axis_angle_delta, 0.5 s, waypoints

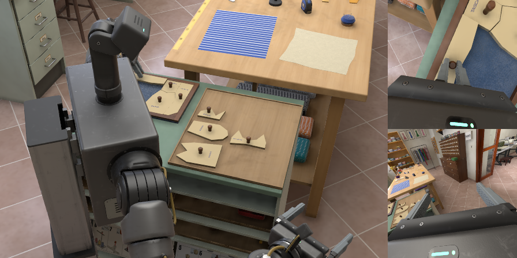R 424 -439 1248, 88 46 -14, 47 -88 1, 110. L 279 847 842, 38 -16 -91, -40 -92 0, 17. Base. Camera -38 -1000 2087, 22 73 -65, 96 -30 0

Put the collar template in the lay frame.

right position: 0.0 -0.1 0.0
left position: 0.0 0.1 -0.7; rotation: 0.40 -0.18 0.90 0.8; gripper: 0.0
base: 0.0 0.0 -0.1
